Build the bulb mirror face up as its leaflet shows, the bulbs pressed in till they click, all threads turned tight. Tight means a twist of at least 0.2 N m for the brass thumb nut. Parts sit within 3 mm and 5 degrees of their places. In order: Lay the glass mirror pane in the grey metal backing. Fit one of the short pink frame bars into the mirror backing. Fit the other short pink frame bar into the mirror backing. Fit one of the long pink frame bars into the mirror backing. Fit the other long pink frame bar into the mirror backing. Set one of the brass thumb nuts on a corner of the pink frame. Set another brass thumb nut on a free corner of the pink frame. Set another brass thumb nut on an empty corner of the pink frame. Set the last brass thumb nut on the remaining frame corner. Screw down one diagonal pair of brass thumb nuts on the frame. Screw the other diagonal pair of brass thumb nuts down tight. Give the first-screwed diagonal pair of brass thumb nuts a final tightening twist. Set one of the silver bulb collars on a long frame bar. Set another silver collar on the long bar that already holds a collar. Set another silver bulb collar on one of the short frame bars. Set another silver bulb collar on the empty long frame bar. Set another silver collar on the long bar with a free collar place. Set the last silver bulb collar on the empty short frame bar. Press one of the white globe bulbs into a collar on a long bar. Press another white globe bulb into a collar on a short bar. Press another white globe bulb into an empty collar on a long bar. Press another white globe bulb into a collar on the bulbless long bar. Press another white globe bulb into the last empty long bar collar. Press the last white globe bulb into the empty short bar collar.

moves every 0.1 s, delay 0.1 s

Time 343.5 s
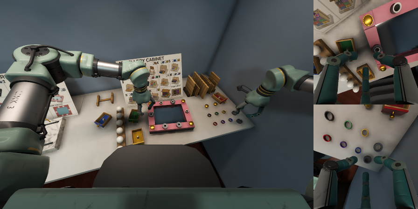C550 R624623338500600500599500514046t500469646i527516647m473515646e634544271 L479618341501600500597500526044t500530646i526485647m474485647e414540321 E500550

hold
hold
hold
hold
hold
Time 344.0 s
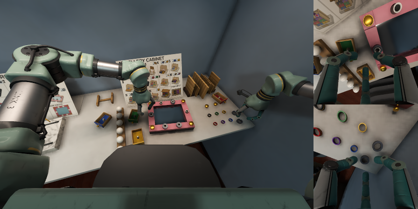C550 R626628337500600500599500517046t500469646i527516647m473515646e635546270 L479618341501600500597500526044t500530646i526485647m474485647e414540321 E500550

R502509494
R504520490
R505527488
R503526491
R501521494
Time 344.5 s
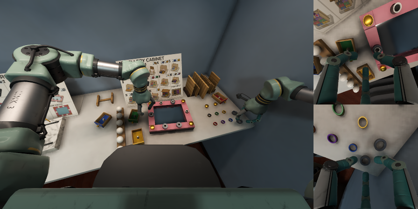C550 R627635335500600500599500517046t500469646i527516647m473515646e635548270 L479618341501600500597500526044t500530646i526485647m474485647e414540321 E500550

R500517497
R499511498
hold
hold
hold
